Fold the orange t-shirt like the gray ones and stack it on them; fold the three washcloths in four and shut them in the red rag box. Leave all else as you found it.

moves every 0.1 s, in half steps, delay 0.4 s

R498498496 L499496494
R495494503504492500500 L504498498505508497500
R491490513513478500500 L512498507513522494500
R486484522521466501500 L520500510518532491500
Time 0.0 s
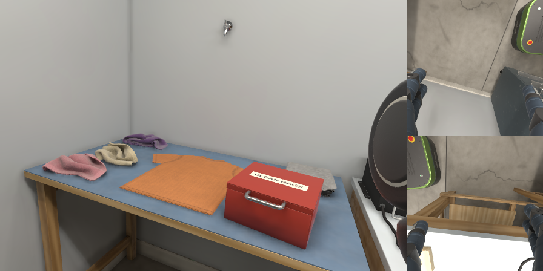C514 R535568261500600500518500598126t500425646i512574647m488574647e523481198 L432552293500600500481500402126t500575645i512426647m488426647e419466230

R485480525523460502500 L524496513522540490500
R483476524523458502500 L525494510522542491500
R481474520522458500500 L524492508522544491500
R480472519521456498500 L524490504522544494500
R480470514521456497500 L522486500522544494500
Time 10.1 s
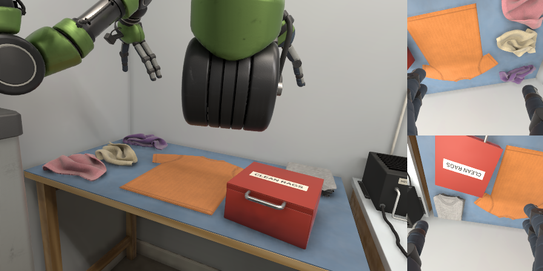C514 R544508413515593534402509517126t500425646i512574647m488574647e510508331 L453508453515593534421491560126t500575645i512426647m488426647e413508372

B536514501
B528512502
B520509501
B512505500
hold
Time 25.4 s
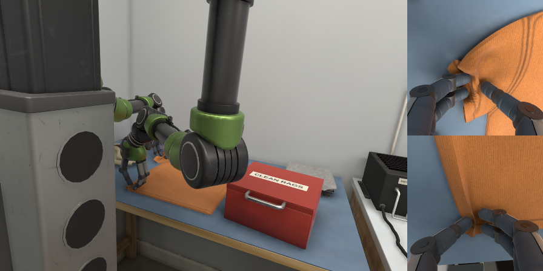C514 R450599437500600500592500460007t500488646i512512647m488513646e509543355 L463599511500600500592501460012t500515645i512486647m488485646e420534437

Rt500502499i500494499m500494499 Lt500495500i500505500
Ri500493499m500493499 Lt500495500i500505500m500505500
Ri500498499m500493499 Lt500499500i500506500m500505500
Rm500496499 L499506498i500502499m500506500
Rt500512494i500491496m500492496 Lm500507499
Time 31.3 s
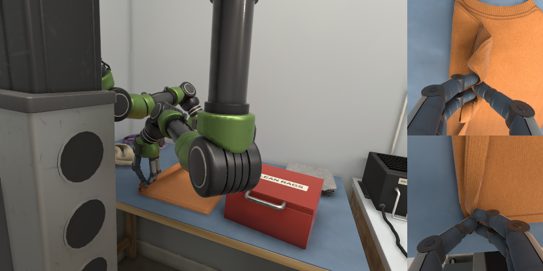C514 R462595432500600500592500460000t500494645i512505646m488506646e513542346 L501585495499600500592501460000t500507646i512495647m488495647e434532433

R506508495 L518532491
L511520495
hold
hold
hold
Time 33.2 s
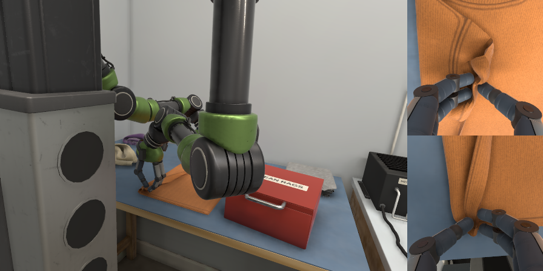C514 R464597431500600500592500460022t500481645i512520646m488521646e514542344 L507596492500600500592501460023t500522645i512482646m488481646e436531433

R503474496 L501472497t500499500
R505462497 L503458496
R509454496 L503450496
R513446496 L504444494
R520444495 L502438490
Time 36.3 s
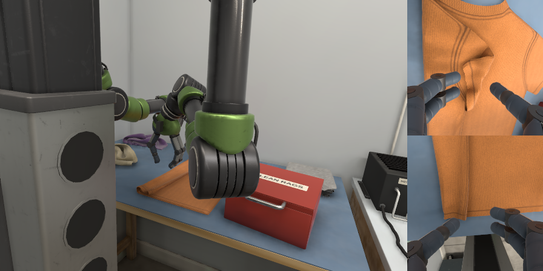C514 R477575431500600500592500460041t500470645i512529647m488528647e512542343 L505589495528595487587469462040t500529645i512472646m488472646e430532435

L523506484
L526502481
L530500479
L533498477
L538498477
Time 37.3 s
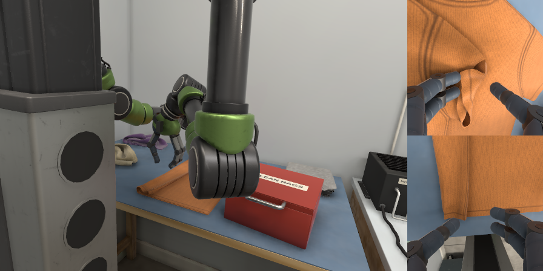C514 R477575431500600500592500460041t500470645i512529647m488528647e512542343 L515596489531594486586466463040t500529645i512472646m488472646e434532434

L548498470
L549494472
L546488471
L541482474
L529476477
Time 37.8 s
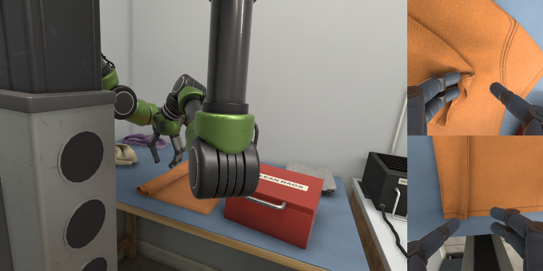C514 R477575431500600500592500460041t500470645i512529647m488528647e512542343 L525595484531594486587467463040t500529645i512472646m488472646e438531434

L515472481
L506466484
L498462483
L497458484
L494456483
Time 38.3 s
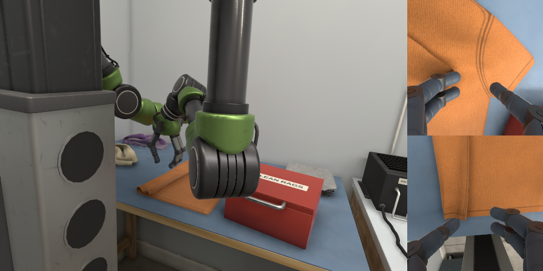C514 R477575431500600500592500460041t500470645i512529647m488528647e512542343 L532592479531594486586466463040t500529645i512472646m488472646e441530432

L495456485
L495454485
L495458485
L493460486
L495472489
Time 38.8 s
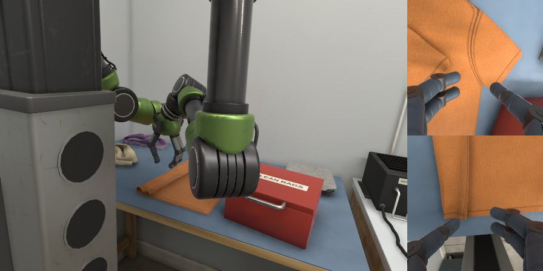C514 R477575431500600500592500460041t500470645i512529647m488528647e512542343 L532584476531594487586466463040t500529645i512472646m488472646e439532429

hold
hold
hold
hold
R516498492 L479496508501500502500t500498500i500501500m500501500
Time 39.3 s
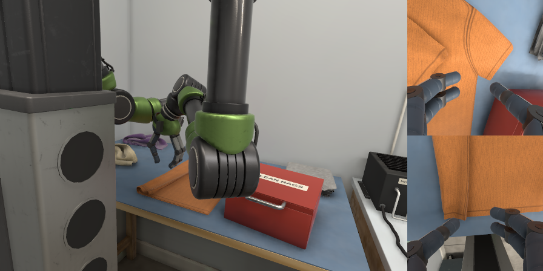C514 R477575431500600500592500460041t500470645i512529647m488528647e512542343 L531578474531594487586466463040t500529645i512472646m488472646e437533427

R534498483 L457494517502500504500t500492498i500505499m500505499
R549498478 L435492523503500505500t500498500i500501500m500501500
R558496477 L425490525503500507500t500492498i500506499m500506499
R563496478 L420490523504500509500t500502501i500500501m500500501
R568496480 L418490524504500509500t500497500i500503500m500503500
R570496484 L415492521503500510500t500504501i500499501m500499501
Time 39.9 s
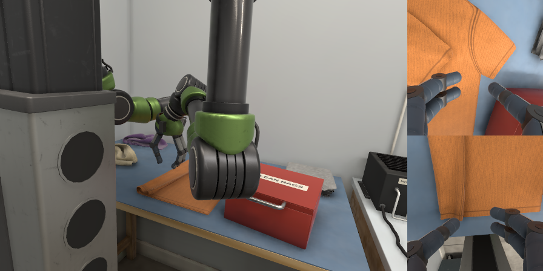C514 R481575429500600500592500460041t500470645i512529647m488528647e512542340 L526577476529595487587468463033t500524644i512475646m488475646e435534427

R570496488 L416492519503500510500
R566496494 L418494513503500512500
R564496500 L420494505506500513500i500499500m500499500
R562494514 L420496492506500513500
R564494531 L416498474506500513500
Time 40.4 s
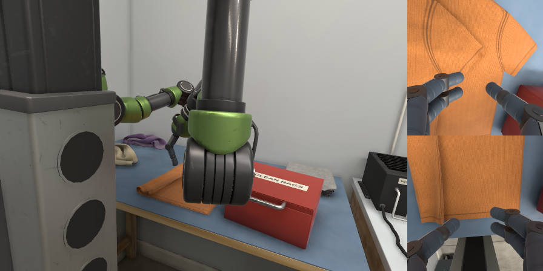C514 R495574426499600500592501460041t500470645i512529647m488528647e509541335 L510575481524597489589474462032t500525645i512476647m488476647e429536426

R567492552 L414498451504500513500
R569494564 L410498428504500513500
R573494571 L413498413505500515500
R572496576 L421498403505500515500
R572496576 L446500397504500513500
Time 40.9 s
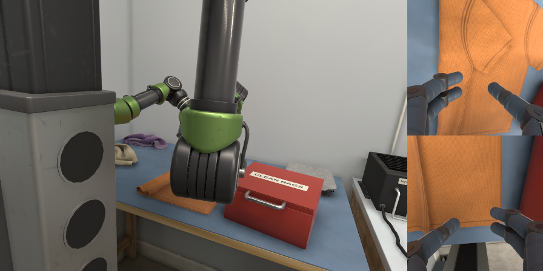C514 R508573430499600500592501460041t500470645i512529647m488528647e506542342 L493575479516598493590483461034t500526645i512475647m488475647e421540419

R573500573 L468504393505500511500
R573504571 L495508389504500509500
R571506572 L516512386503500507500
R570508571 L534518383501500506500
R567510570 L548520383501500506500
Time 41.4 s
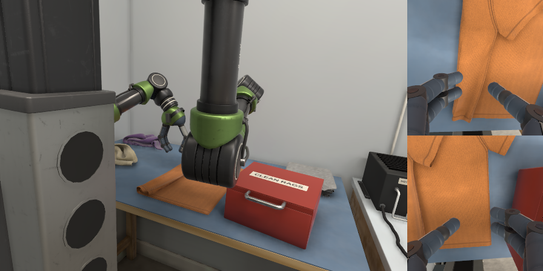C514 R522573445499600500592500460041t500470645i512529647m488528647e511543360 L479575461507600497592493461034t500526645i512475647m488475647e410543402

R565514564 L555524389501500506500
R562516559 L558524396503500505500
R562524554 L560526404
R560532551 L564526411501500502500
R557542544 L566528417
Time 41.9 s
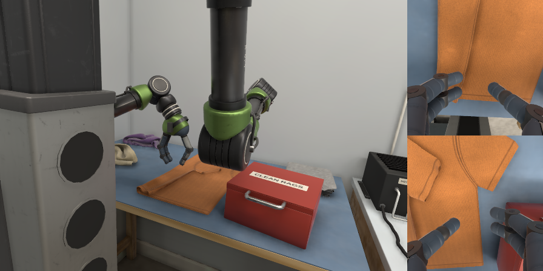C514 R536575459500600500592500460041t500470645i512529647m488528647e519540376 L486579438501600499592498461034t500526645i512475647m488475647e402543394

R550550538 L569530422
R538556528 L564534431
R528556520 L557536443
R516556510 L543540459
R507554505 L527544473
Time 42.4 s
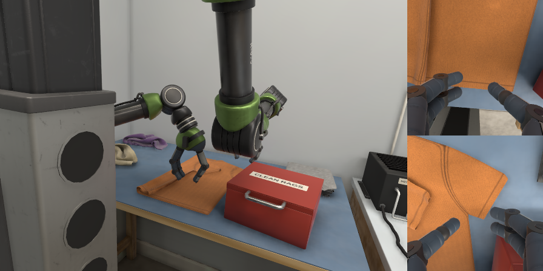C514 R548582469500600500592500460041t500470645i512529647m488528647e525536386 L499584420499600500592501461034t500526645i512475647m488475647e404543396

R503554501 L515550486
R500550500 L508554494
R500538500 L503544496
R498526501 L501528497
R497514499 L499516498
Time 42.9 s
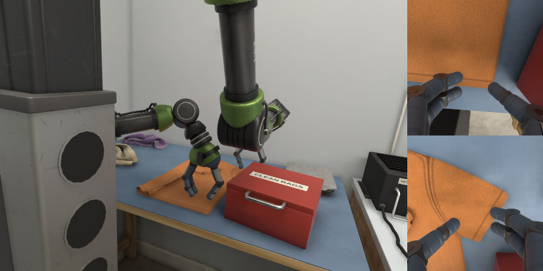C514 R552593472500600500592500460041t500470645i512529647m488528647e528535389 L508593412499600500592501461034t500526645i512475647m488475647e408543398

R497510499 L497512499
hold
Ri500499500
hold
hold
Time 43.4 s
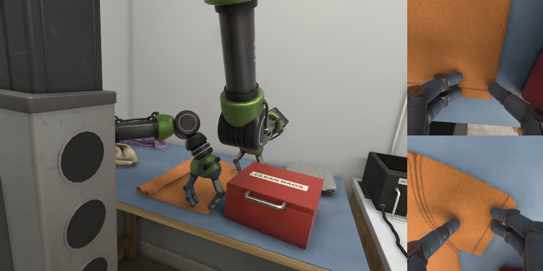C514 R553599473500600500592500460041t500470645i512529647m488528647e528534390 L508599412499600500592501461034t500526645i512475647m488475647e408543398

R492504502t500505500i500495500m500495500 L492502502t500496500i500504500m500504500
R487504504 L487502504
R484504503i500495500 L484502503t500496500i500504500m500504500
R486504503t500504500i500495500m500495500 L487502504t500496500i500504500m500504500
R487504502t500504500 L488502503t500496501i500504501m500504501
R489504501t500504500i500496500m500496500 L490502503t500496501i500503501
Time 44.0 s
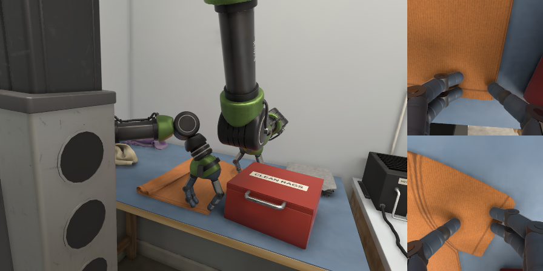C514 R552599473500600500592500460035t500474645i512526646m488526646e528534390 L508599412499600500592501461029t500524645i512478646m488478646e408543398

R489504501t500504500i500496500m500496500 L490502503t500495500i500503501m500504501
R489504501t500503501i500496501m500496501 Lt500494499i500504500m500505500
R489504501t500503501i500496501m500496501 L492504502t500494500i500505500m500505500
R489504501t500504500i500496500m500496500 Lt500495500i500504500m500505500
R491504500t500504500i500495500m500495500 Lt500495500i500504500m500504500
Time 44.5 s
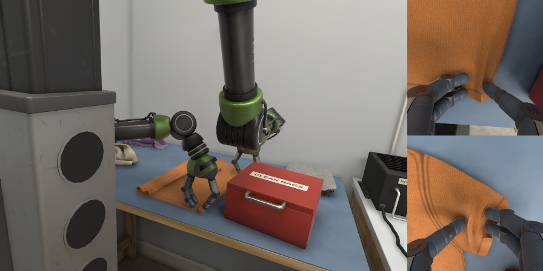C514 R550599474500600500592500460023t500480645i512520646m488520646e527534390 L506599413500600500592500461017t500518646i512484646m488484647e406543398

Rt500504500i500495500m500495500 Lt500495500i500504500m500505500
Rt500504500i500495500m500496500 Lt500495500i500504500m500505500
Rt500504500i500495500m500496500 Lt500495500i500505500m500505500
Rt500504500i500495500m500496500 Lt500494500i500505500m500505500
Rt500504500i500495500m500496500 Lt500494500i500505500m500506500
